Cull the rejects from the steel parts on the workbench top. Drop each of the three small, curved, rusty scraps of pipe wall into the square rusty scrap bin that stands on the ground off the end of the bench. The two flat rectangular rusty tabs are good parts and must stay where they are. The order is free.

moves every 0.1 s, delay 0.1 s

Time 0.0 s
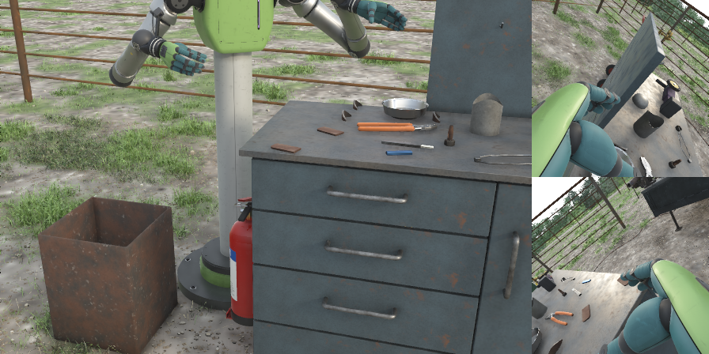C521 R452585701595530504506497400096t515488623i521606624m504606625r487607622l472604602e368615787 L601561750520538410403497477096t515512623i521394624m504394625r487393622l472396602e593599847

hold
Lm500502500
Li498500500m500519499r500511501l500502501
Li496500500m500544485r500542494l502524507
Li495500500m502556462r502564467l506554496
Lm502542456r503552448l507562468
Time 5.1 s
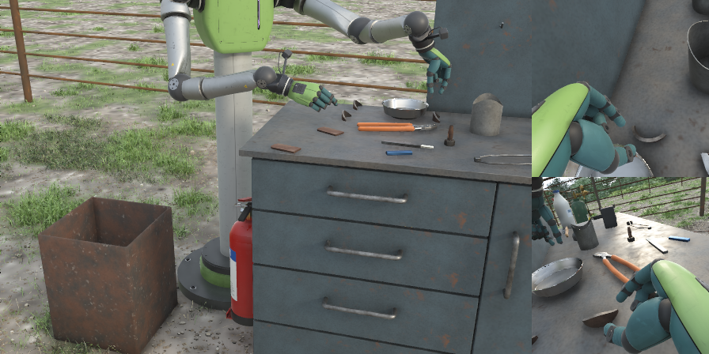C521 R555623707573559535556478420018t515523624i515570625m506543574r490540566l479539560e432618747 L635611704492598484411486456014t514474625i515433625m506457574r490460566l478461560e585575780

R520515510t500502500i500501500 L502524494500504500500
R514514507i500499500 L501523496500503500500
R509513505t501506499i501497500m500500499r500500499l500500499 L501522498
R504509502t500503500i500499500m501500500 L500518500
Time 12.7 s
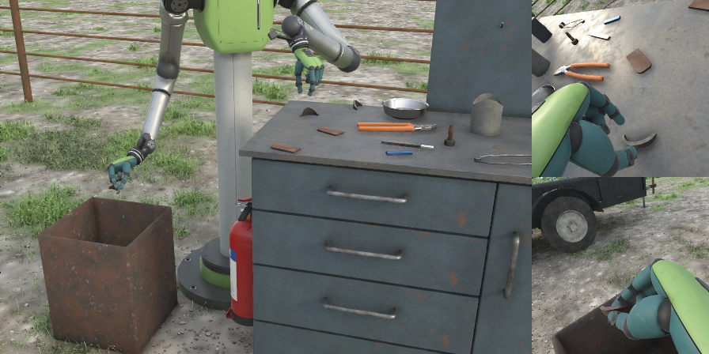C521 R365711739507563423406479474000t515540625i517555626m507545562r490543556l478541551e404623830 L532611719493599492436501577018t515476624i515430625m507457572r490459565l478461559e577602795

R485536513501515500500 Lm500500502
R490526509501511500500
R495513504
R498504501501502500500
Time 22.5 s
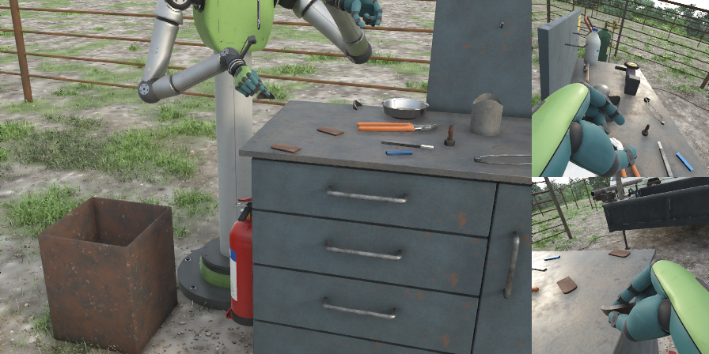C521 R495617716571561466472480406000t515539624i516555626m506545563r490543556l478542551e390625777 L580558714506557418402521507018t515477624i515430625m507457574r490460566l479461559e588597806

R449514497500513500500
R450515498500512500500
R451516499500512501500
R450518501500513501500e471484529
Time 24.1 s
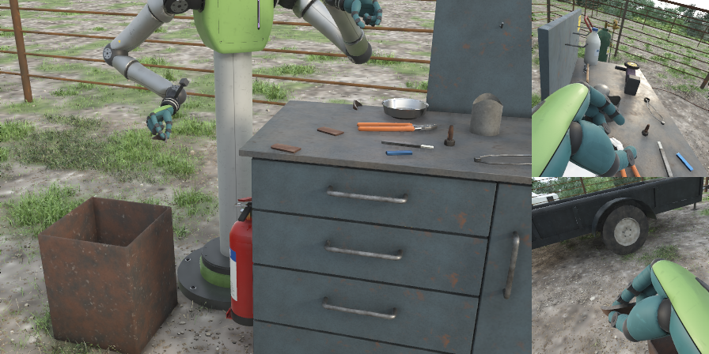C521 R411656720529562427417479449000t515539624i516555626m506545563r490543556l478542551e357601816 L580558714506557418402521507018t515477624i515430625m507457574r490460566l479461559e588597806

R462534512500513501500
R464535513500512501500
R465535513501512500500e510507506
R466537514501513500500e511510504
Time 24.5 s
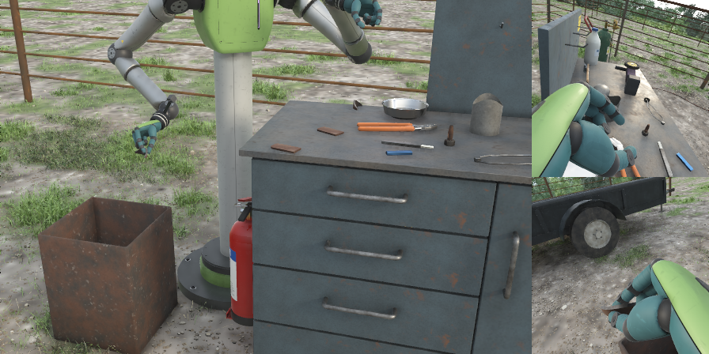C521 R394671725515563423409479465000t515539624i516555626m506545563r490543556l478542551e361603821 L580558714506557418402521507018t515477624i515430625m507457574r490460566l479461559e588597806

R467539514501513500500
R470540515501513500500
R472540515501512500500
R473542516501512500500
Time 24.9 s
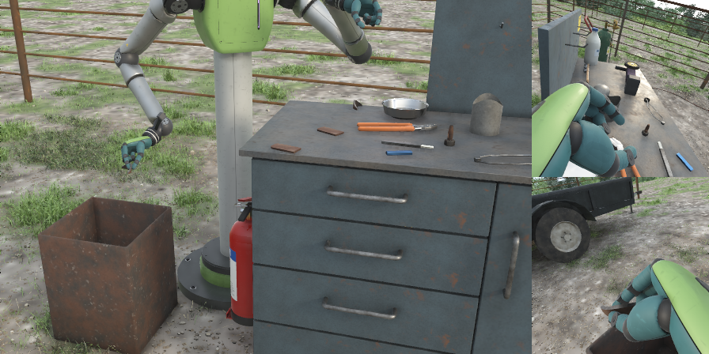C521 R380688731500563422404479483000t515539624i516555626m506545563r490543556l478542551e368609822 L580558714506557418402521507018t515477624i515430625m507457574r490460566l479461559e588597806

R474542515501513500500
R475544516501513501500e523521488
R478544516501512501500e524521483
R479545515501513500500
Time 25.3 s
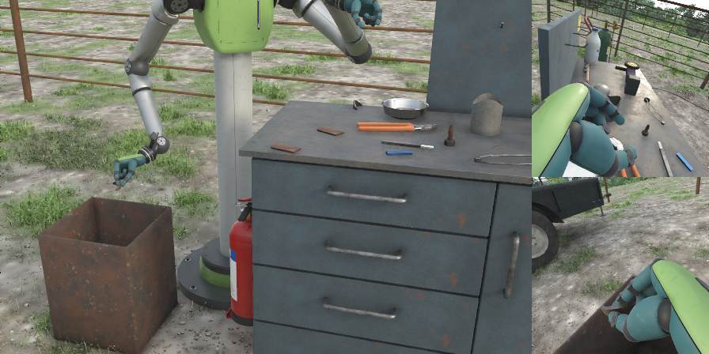C521 R367707738486563424402479500000t515539624i516555626m506545563r490543556l478542551e378618817 L580558714506557418402521507018t515477624i515430625m507457574r490460566l479461559e588597806

R482545516502513499500
R486538514502510500500
R490528510501508500500
R495515505
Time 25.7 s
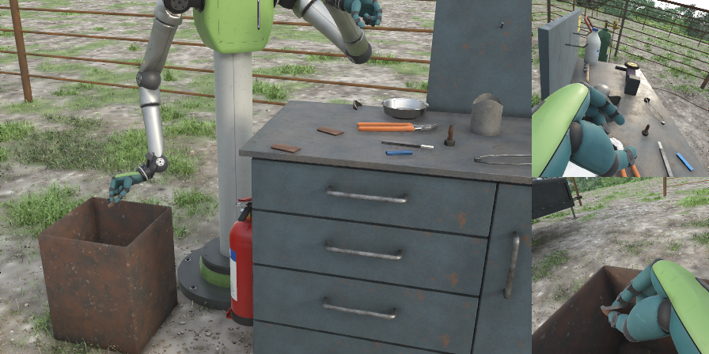C521 R360725744474563427404479516000t515539624i516555626m506545563r490543556l478542551e391627807 L580558714506557418402521507018t515477624i515430625m507457574r490460566l479461559e588597806

hold
hold
R499500500
hold
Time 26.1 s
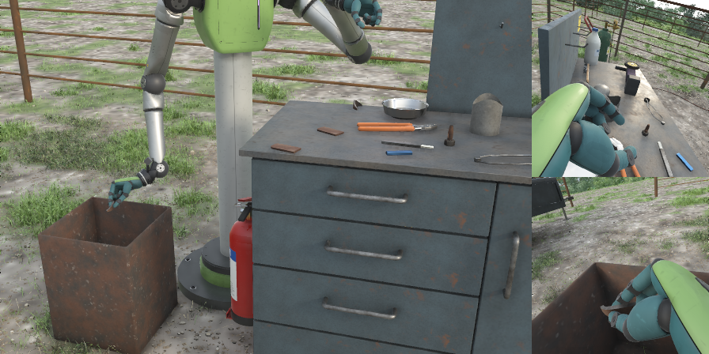C521 R359727745472564428404479518000t515539624i516555626m506545563r490543556l478542551e392627806 L580558714506557418402521507018t515477624i515430625m507457574r490460566l479461559e588597806

Rt502508498i501491497
Rt501503499i501497499
Rt500499500i500501500
Rt500499500i500501500
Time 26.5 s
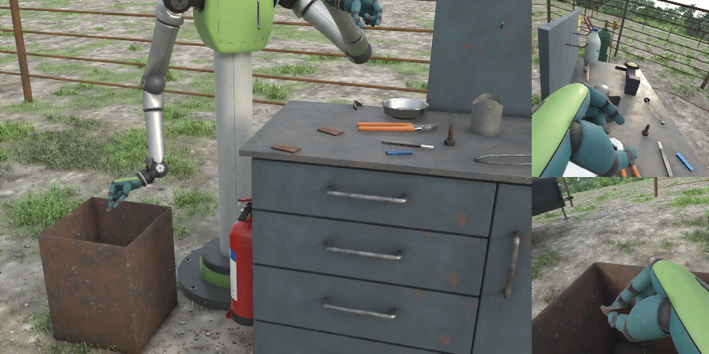C521 R359727745472564428404479518000t515538624i516556626m506545563r490543556l478542551e392627806 L580558714506557418402521507018t515477624i515430625m507457574r490460566l479461559e588597806

Rt500498500i500502500
Rt500498500i499502500
Rt500494500i499506500m500500502r500499502l500499501
Rt500493500i499508500m500497504r500498505l501497503
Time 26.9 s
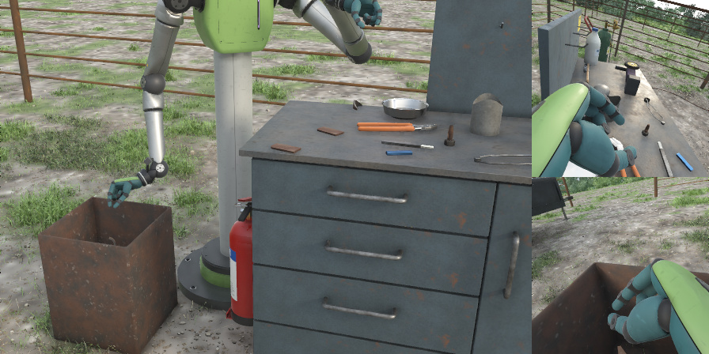C521 R359727745472564428404479518001t515535624i516558626m506545563r490543556l478541551e392627806 L580558714506557418402521507018t515477624i515430625m507457574r490460566l479461559e588597806

Rm500499507r500499504l501498505
Rm500500504r500498506
Ri500501499m500500503r500499505l500500502
Rt500499500m500500502l500500502
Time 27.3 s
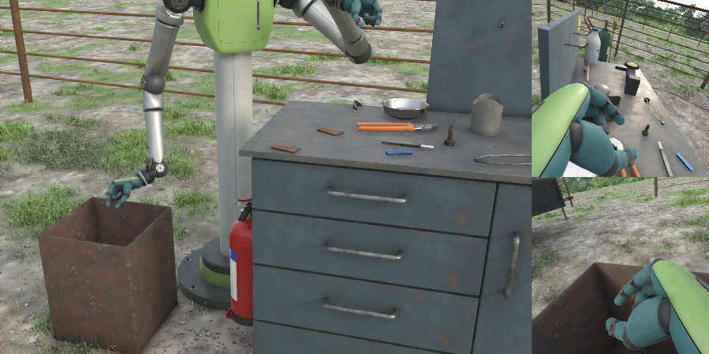C521 R359727745472564428404479518009t515530624i515565626m507543569r490541563l479539556e392627806 L580558714506557418402521507018t515477624i515430625m507457574r490460566l479461559e588597806

R501499499t500498500i500501500r500500502
R504492490500495500500t500493500i499506500m500500502r500500502
R508483480500490500500m500500502l501500502
R514474470500485500500i500504500m500500502e472487509
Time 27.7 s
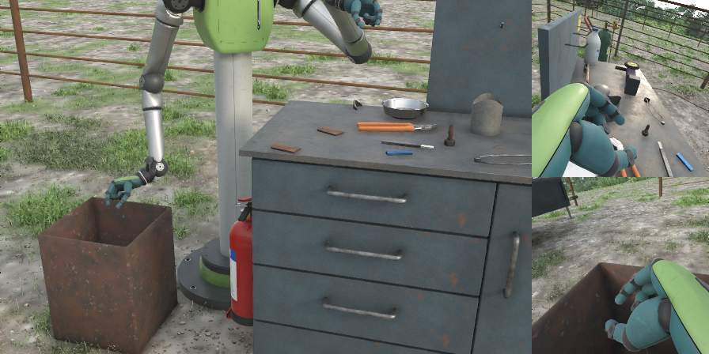C521 R361723740477564427403479512016t515525624i515569625m507543571r490540566l478539558e388625808 L580558714506557418402521507018t515477624i515430625m507457574r490460566l479461559e588597806

R520468464499481500500m500500502
R524466463499479500500m500500502l500500501
R527466463499478500500
R529466465499478500500
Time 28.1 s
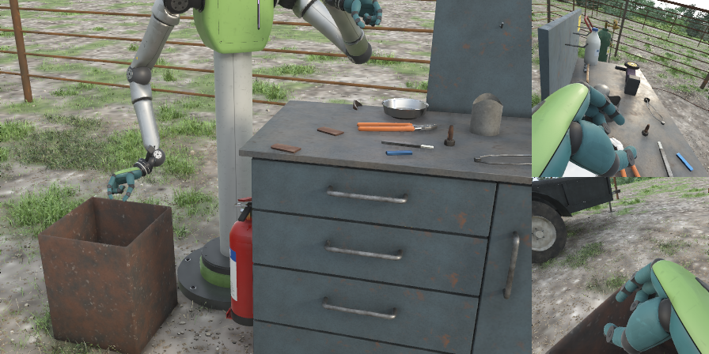C521 R372709724500564423404479483018t515523624i515570625m507543574r490540566l479539559e375618810 L580558714506557418402521507018t515477624i515430625m507457574r490460566l479461559e588597806

R530467468499478500500e471482491
R533466470499478500500e472482487
R534468473499478500500
R536469475499478499500
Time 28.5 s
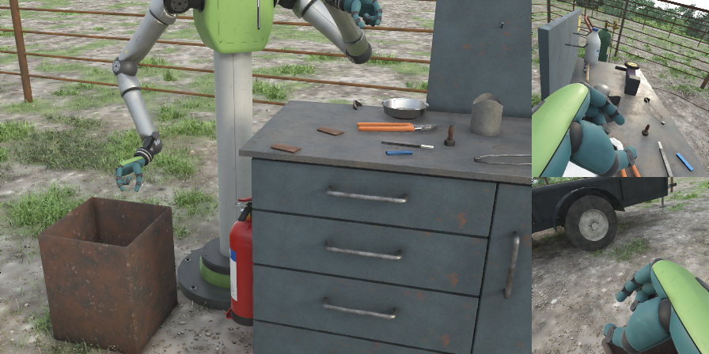C521 R387695712524563427414478453018t515523624i515570625m507543574r490540566l479539559e364611806 L580558714506557418402521507018t515477624i515430625m507457574r490460566l479461559e588597806

R538469477499478499500
R539469480499479499500
R540470483499479500500
R540471487499479500500
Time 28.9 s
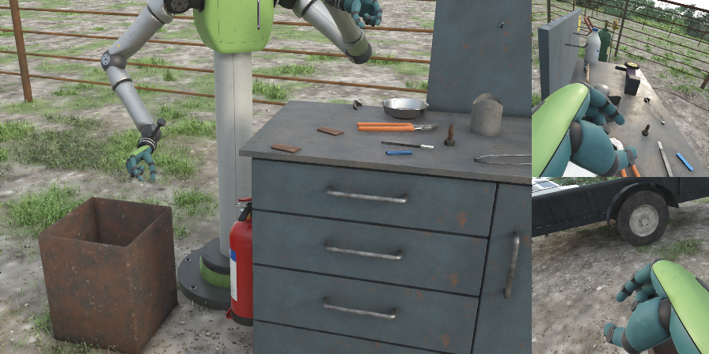C521 R405681703547563438433479429018t515523624i515570625m507543574r490540566l479539559e356604798 L580558714506557418402521507018t515477624i515430625m507457574r490460566l479461559e588597806

R541471489499478499500
R541472491499478499500e487484475
R542472494499479499500
R542473497500479499500
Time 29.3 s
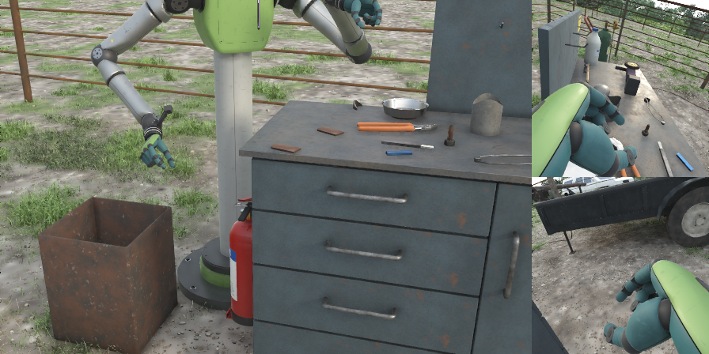C521 R424669701565562455459478411018t515523624i515570625m507543574r490540566l479539559e351598788 L580558714506557418402521507018t515477624i515430625m507457574r490460566l479461559e588597806

R541474500500479499500
R540474502500479499500
R540475505500478499500
R539476507500478499500
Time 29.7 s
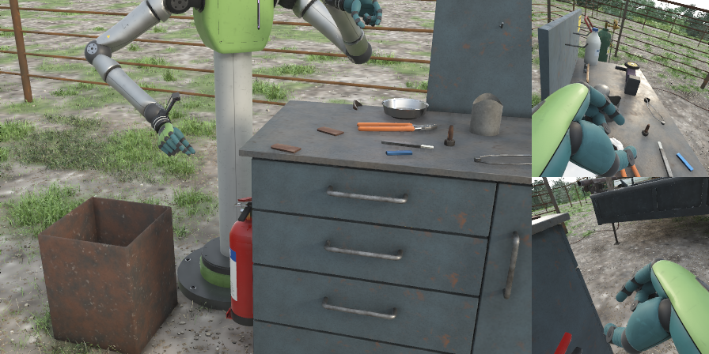C521 R443658703576561478489478403018t515523624i515570625m507543574r490540566l479539559e349593779 L580558714506557418402521507018t515477624i515430625m507457574r490460566l479461559e588597806

R537477510500479500500
R537476512500479500500
R536477514500479499500
R535478516500478499500
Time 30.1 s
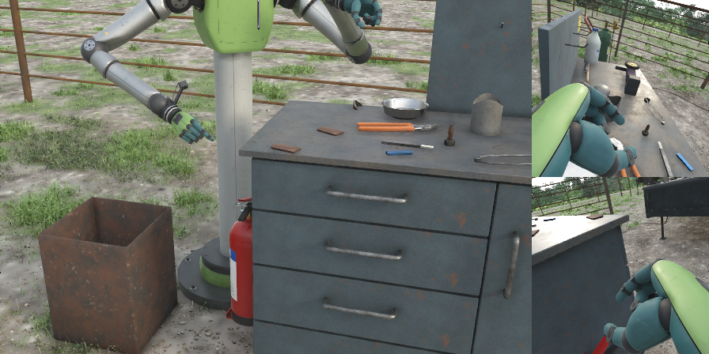C521 R459648709579561503520478404018t515523624i515570625m507543574r490540566l479539559e350591770 L580558714506557418402521507018t515477624i515430625m507457574r490460566l479461559e588597806

R533479518500478499500
R530481519500479499500
R529481521500479499500
R527481522500479499500e510505484
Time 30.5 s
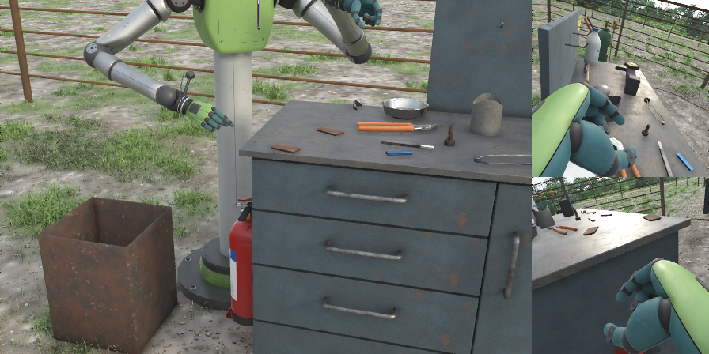C521 R472639719575560528549478416018t515523624i515570625m507543574r490540566l479539559e354595766 L580558714506557418402521507018t515477624i515430625m507457574r490460566l479461559e588597806

R527481521500481500500e512504480
R533478508501487500500e518505472
R543474495501493500500
R550473488
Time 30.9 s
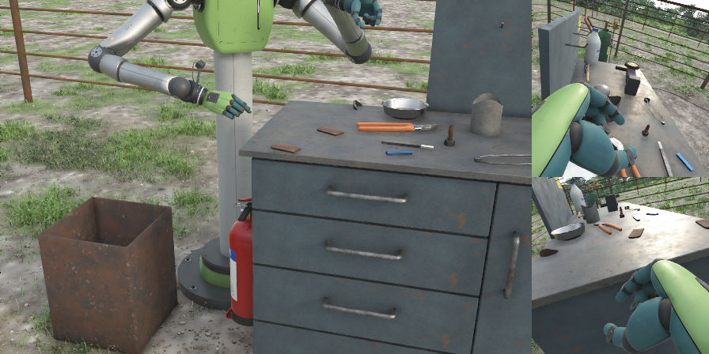C521 R487630724568559544566478428018t515523624i515570625m507543574r490540566l479539559e362596754 L580558714506557418402521507018t515477624i515430625m507457574r490460566l479461559e588597806

R555474488
R558478492
R559482497
R561486502
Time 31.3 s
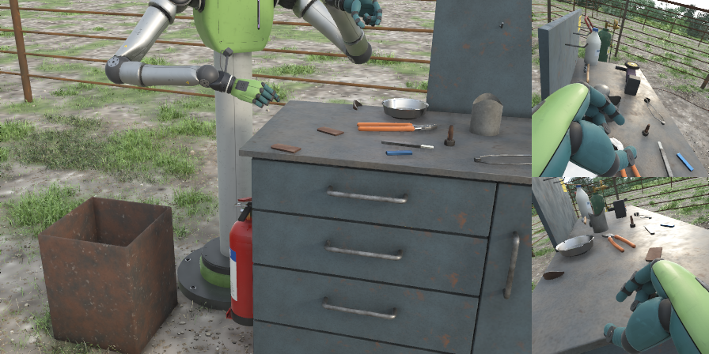C521 R512620721567559544566478428018t515523624i515570625m507543574r490540566l479539559e383605742 L580558714506557418402521507018t515477624i515430625m507457574r490460566l479461559e588597806

R561490506
R562494512
R560498517
R558502522
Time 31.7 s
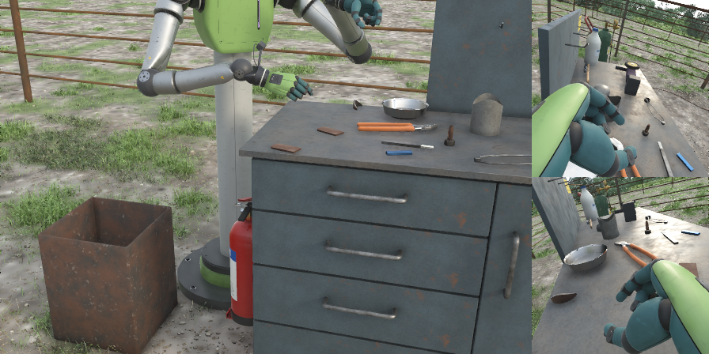C521 R539617725567559544566478428018t515523624i515570625m507543574r490540566l479539559e410614741 L580558714506557418402521507018t515477624i515430625m507457574r490460566l479461559e588597806

R555505524
R544506522
R532506519
R516505511
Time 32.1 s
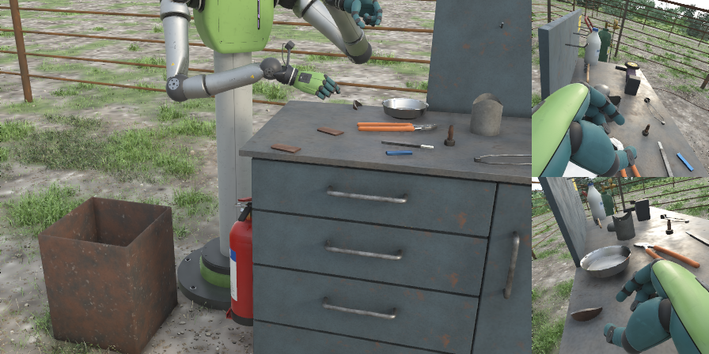C521 R559619735567559544566478428018t515523624i515570625m507543574r490540566l479539559e429619747 L580558714506557418402521507018t515477624i515430625m507457574r490460566l479461559e588597806

R505502504
hold
hold
R511503506
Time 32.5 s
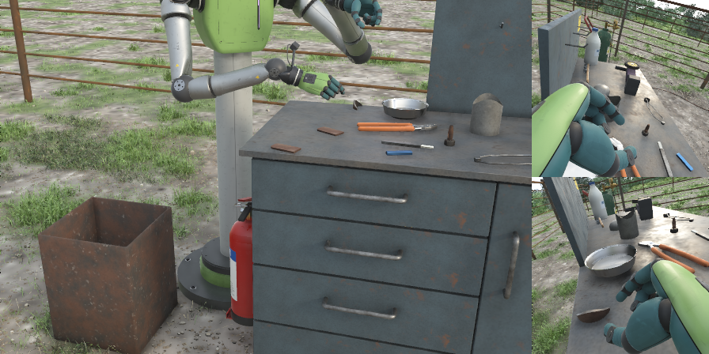C521 R560620736567559544566478428018t515523624i515570625m507543574r490540566l479539559e431619748 L580558714506557418402521507018t515477624i515430625m507457574r490460566l479461559e588597806

R522507512
R528510516
R527512516
R524514515
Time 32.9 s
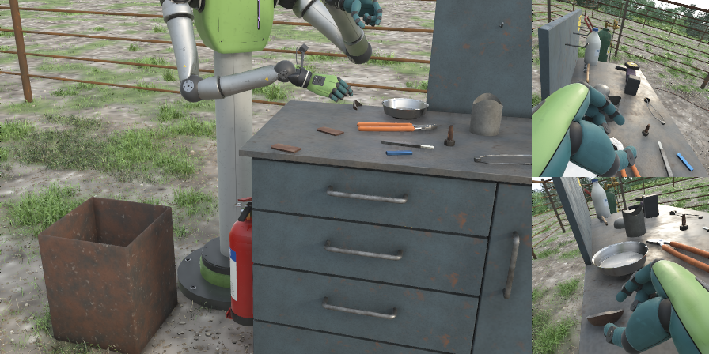C521 R571624742567559544566478428018t515523624i515570625m507543574r490540566l479539559e440620753 L580558714506557418402521507018t515477624i515430625m507457574r490460566l479461559e588597806

R519516511t500503500i499497500e514499507
R512515507i500497500e508498500
R507512504t501507499i501493499m500501498r500500498l500500499e504497497
R504507502t500503500i500496500m500501501r500499500l500500501e501497496
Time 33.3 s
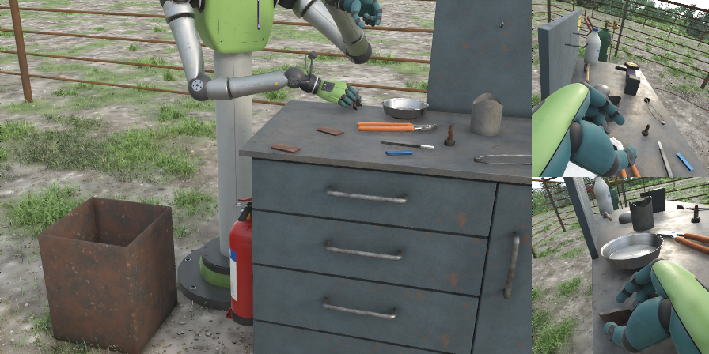C521 R577630746567559544566478428014t515526624i515567625m507543573r490540566l479539559e445620754 L580558714506557418402521507018t515477624i515430625m507457574r490460566l479461559e588597806

Rt500503500i500495500e500497495
R500501499t500502501r500500501
Rt500501500m499500500l501500500
Rt500506498i501493498m500500498r500501498l501500498
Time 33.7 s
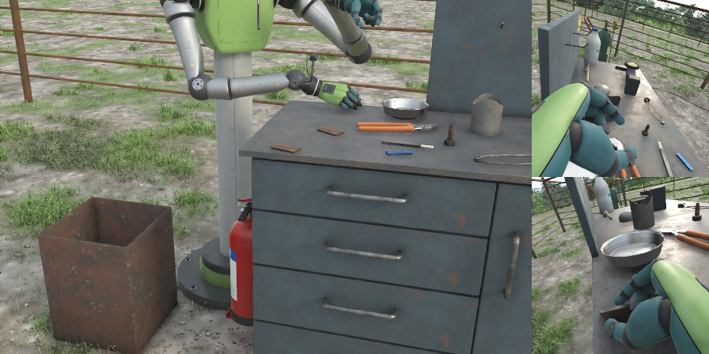C521 R577631746567559544566478428008t515530624i515563625m507544575r490540566l478539560e445619753 L580558714506557418402521507018t515477624i515430625m507457574r490460566l479461559e588597806

Rt500504500i500497500m499500500r500501500l500500499
Ri500496500r500500501
Ri500499501m500500501r500500501l500500501
Rt500503500i501496500
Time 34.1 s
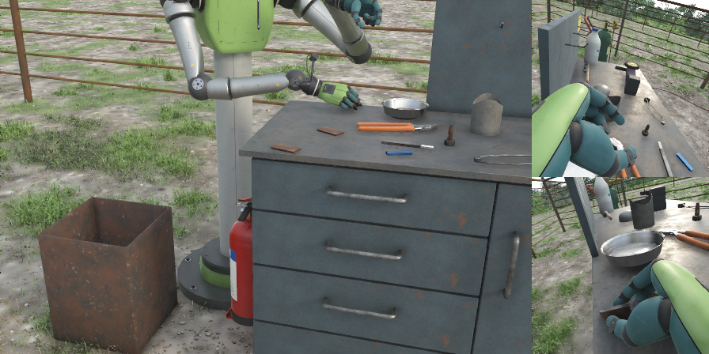C521 R577631746567559544566478428002t515533624i516558625m506544574r490540566l478539559e445619753 L580558714506557418402521507018t515477624i515430625m507457574r490460566l479461559e588597806

Rt500505500i501496500
Ri501496500
Rt500504500i500496500
Rt500502499i500498499
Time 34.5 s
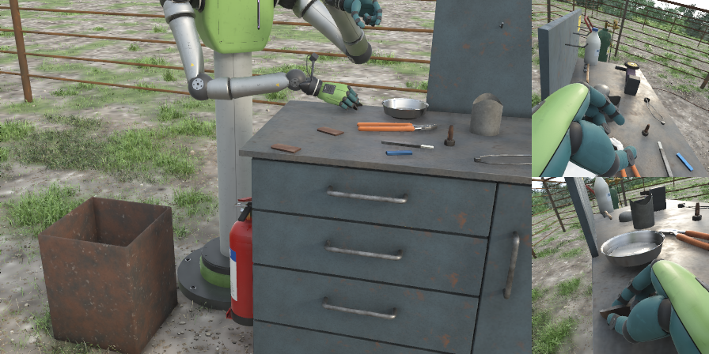C521 R577631746567559544566478428000t515537625i517555626m506544574r490540566l479539560e445619753 L580558714506557418402521507018t515477624i515430625m507457574r490460566l479461559e588597806

Rt500506497i500494497m500500498r500500498l500500499
Rt501510496i502490496m500500497r500500497l501500497
R500499500t501511496i502490496m500500497
R500493500t501510497m500500497r500500497l501501497
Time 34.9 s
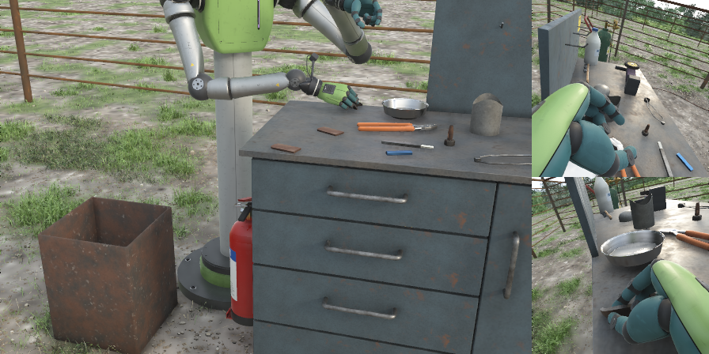C521 R577631746567559544566478428000t515538624i517554625m506544572r490540564l479539557e445619753 L580558714506557418402521507018t515477624i515430625m507457574r490460566l479461559e588597806

R499486500m500500497r500500497l501500497
R498477500m500500497
R496471500m500500497r500500497l500500498
R491469500
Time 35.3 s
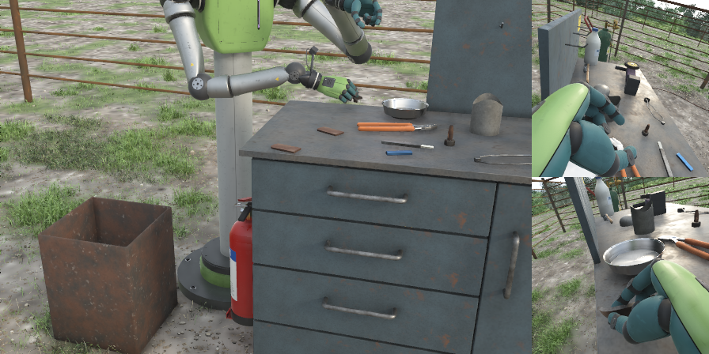C521 R576622746568559544566478428000t515538624i517553625m506544568r490540561l479539554e445618752 L580558714506557418402521507018t515477624i515430625m507457574r490460566l479461559e588597806

R487471500m500500497r500501497l500500498
R490482500
Rm500500497r500501498l500501498
hold
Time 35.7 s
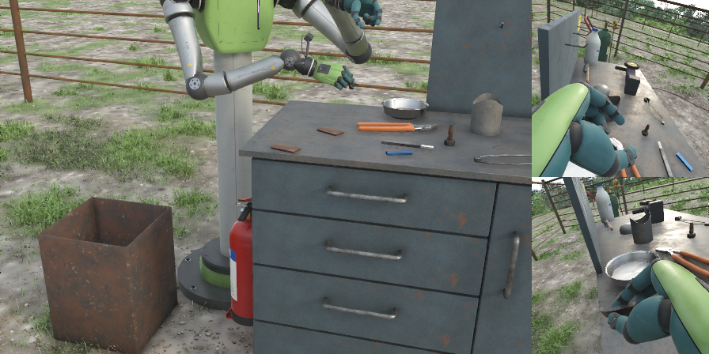C521 R572614746567559544566478428000t515538624i517553625m506544565r490541558l479540552e443618751 L580558714506557418402521507018t515477624i515430625m507457574r490460566l479461559e588597806

Rm500501498r499501498
R498499499
R488498496t502510497m500501499r499501499l500501499e488499494
R476498491e476500490
R462499487e463501489
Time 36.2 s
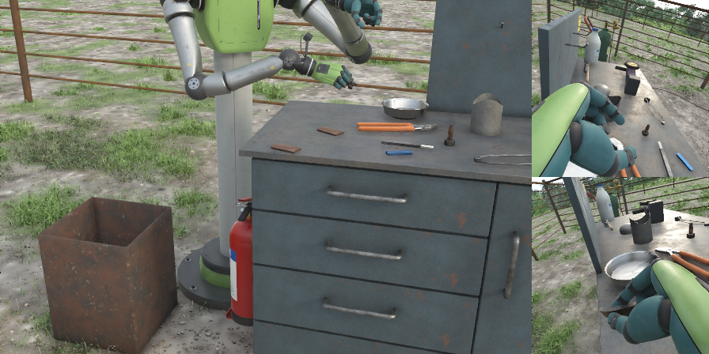C521 R569613744567559544566478428000t515538624i517553625m506545563r490542556l478541551e438618748 L580558714506557418402521507018t515477624i515430625m507457574r490460566l479461559e588597806

R453499486e454500489
R449500486e449498490
R448501486e446495492
R447503488e444491494
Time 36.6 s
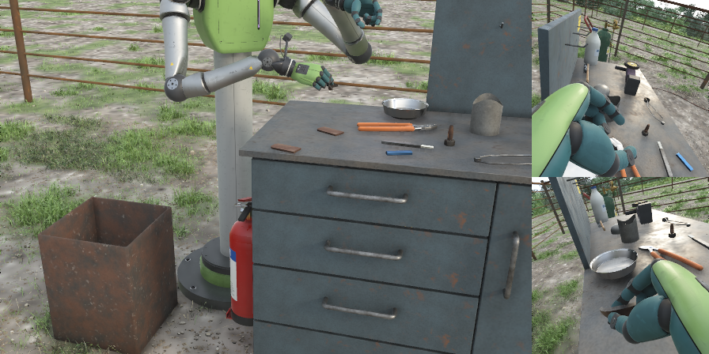C521 R548613738568559543566478428000t515538624i517553625m506545563r490542556l478541551e416617744 L580558714506557418402521507018t515477624i515430625m507457574r490460566l479461559e588597806

R447504489e443488496
R448506491e443484499
R447508492e442480501
R446509493500501500500e442477505
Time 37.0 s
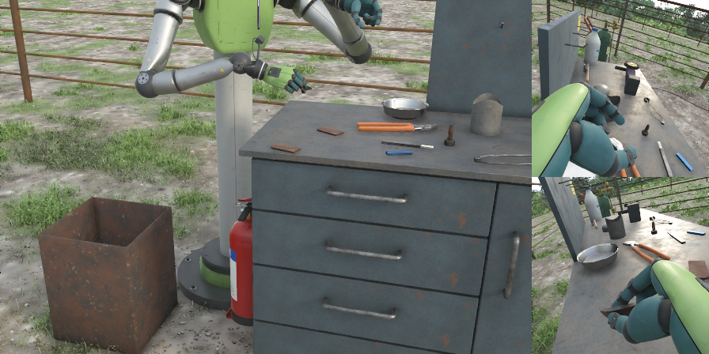C521 R525615734568559544566478428000t515538624i517553625m506545563r490542556l478541551e391611744 L581559714506557418402521507018t515477624i515430625m507457574r490460566l479461559e588597806

R449509493500503500500
R448511491501509501500
R447513489502514501500
R449514490502516501500
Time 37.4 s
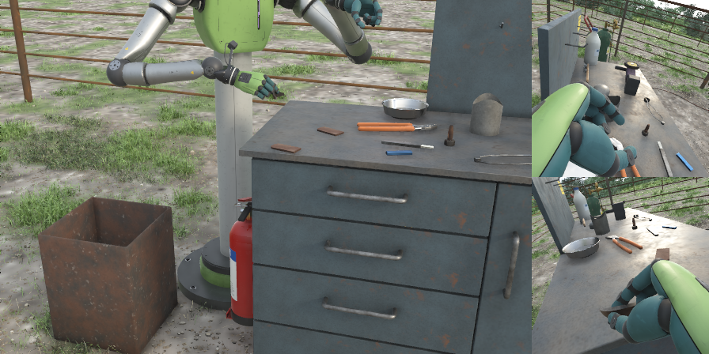C521 R502619730571560537558479421000t515538624i517553625m506545563r490542556l478541551e369603753 L580558714506557418402521507018t515477624i515430625m507457574r490460566l479461559e588597806

R449515491501517501500
R448517492501517501500
R448518493502517501500
R449519494502517501500
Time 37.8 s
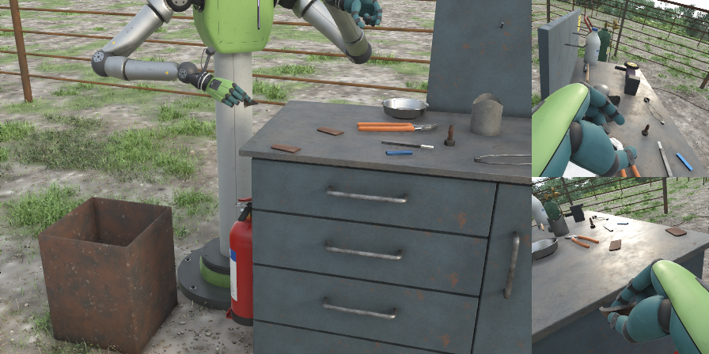C521 R480626725577560520538482409000t515538624i517553625m506545563r490542556l478541551e354599774 L580558714506557418402521507018t515477624i515430625m507457574r490460566l479461559e588597806

R448521496502518501500
R449522497502518501500
R449523498502518501500
R449524500501517501500
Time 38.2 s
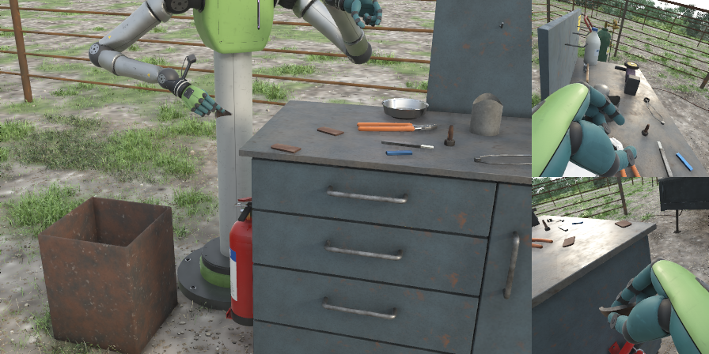C521 R458634723580561502514485402000t515538624i517553625m506545563r490542556l478541551e350596799 L580558714506557418402521507018t515477624i515430625m507457574r490460566l479461559e588597806

R450525501501517500500
R450527503502518500500
R452527504502518500500
R453528505502518501500
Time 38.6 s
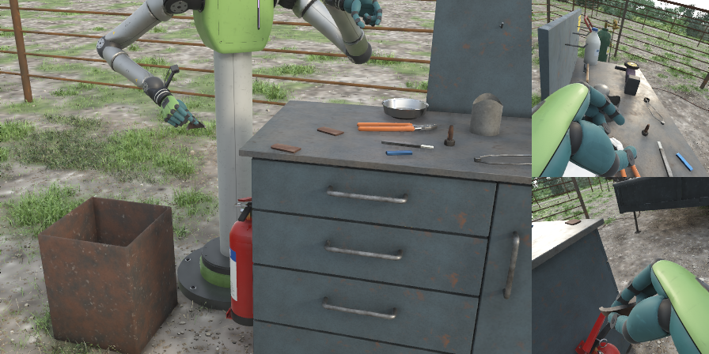C521 R437644722578561483489487401000t515538624i517553625m506545563r490542556l478541551e354595821 L580558714506557418402521507018t515477624i515430625m507457574r490460566l479461559e588597806

R453530506502518501500
R456530507502517500500
R455532508502517499500
R457532509502517500500
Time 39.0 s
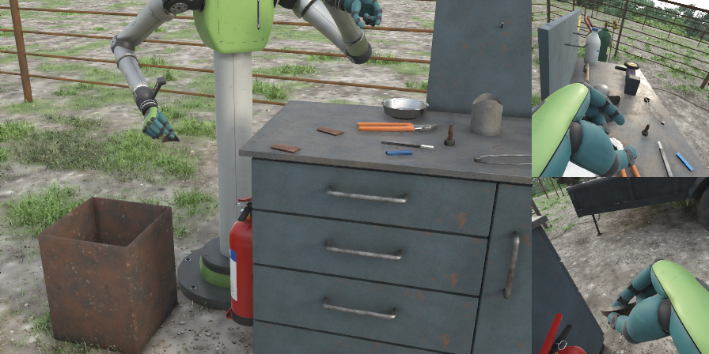C521 R417657724571562466464490407000t515538624i517553625m506545563r490542556l478541551e363597836 L580558714506557418402521507018t515477624i515430625m507457574r490460566l479461559e588597806

R459533510502518500500
R460535511502518500500
R461536512502518499500
R462537512501518499500
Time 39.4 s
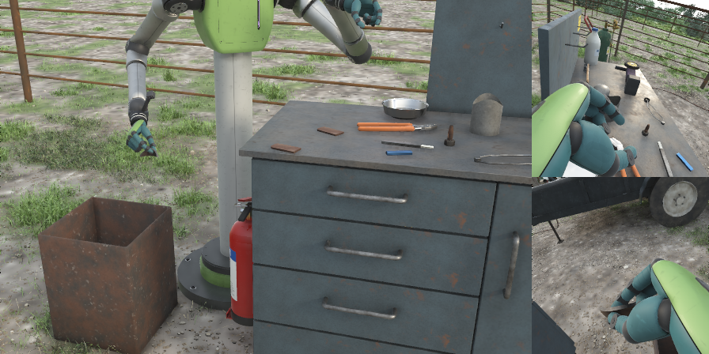C521 R398672727560562450441492419000t515538624i517553625m506545563r490542556l478541551e377602843 L580558714506557418402521507018t515477624i515430625m507457574r490460566l479461559e588597806

R465536512501517500500
R467538514502517500500
R468540514502518499500t503510497i501492497r500501500
R469541514502518499500
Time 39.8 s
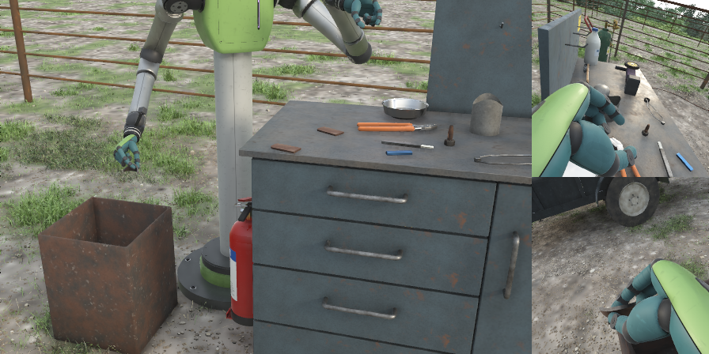C521 R382688733546563437422495437000t515538624i517553625m506545563r490542556l478541551e390611843 L580558714506557418402521507018t515477624i515430625m507457574r490460566l479461559e588597806

R471542514502517499500
R473543515502517499500
R475544515501518499500
R478545515501518499500
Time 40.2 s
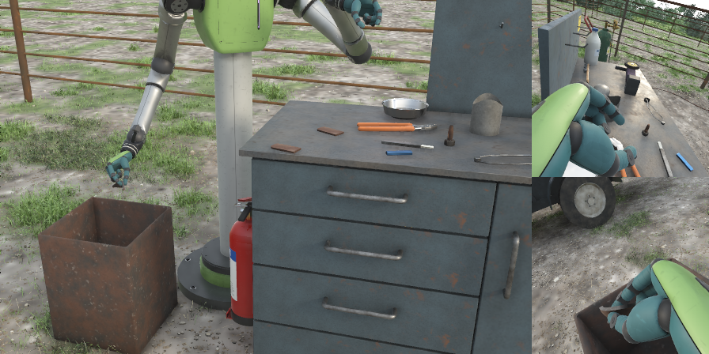C521 R368707738530563429409498459000t516538624i517554625m506545563r490543556l478541551e400620835 L580558714506557418402521507018t515477624i515430625m507457574r490460566l479461559e588597806

R480545514502518499500
R484537512502515499500
R489528509501511499500
R494515504501506500500
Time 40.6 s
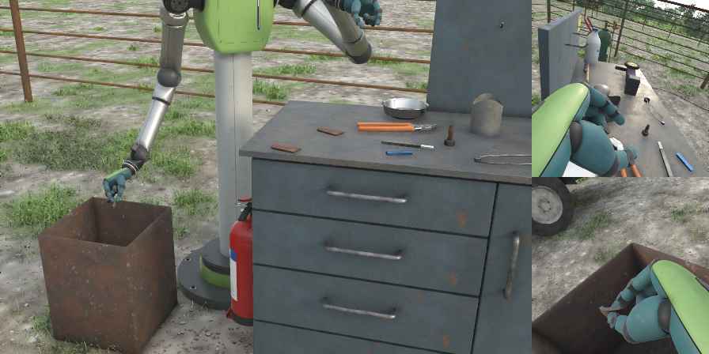C521 R360725744514564424402500482000t516538624i517554625m506545563r490543556l478541551e405627821 L580558714506557418402521507018t515477624i515430625m507457574r490460566l479461559e588597806

R498505500
hold
hold
hold
